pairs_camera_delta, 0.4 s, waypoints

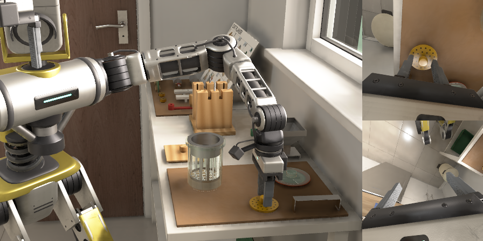R -306 -93 832, 0 93 37, 70 -27 67, 110. L 207 187 1187, 0 93 37, -9 -37 92, 44. Base. Camera 1409, 0 -93 -37

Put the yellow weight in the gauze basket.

R: position x=+0 y=+0 z=+0 | L: position x=+0 y=+5 z=+2
